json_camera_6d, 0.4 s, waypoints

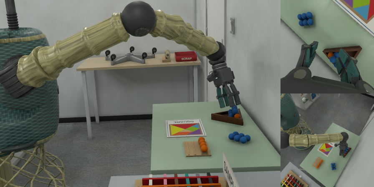R 384 40 1494, 27 96 -2, -29 10 95, 65. Camera 560, -6 -96 -27
{"arm": {"position": [0.384, 0.040, 1.494], "rotation": [-0.918, 0.251, -0.308, -0.292, 0.098, 0.951], "gripper": 0.065}}

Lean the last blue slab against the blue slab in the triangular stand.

{"arm": {"position": [0.369, 0.052, 1.446], "rotation": [-0.635, 0.029, -0.772, -0.647, 0.527, 0.552], "gripper": 0.065}}
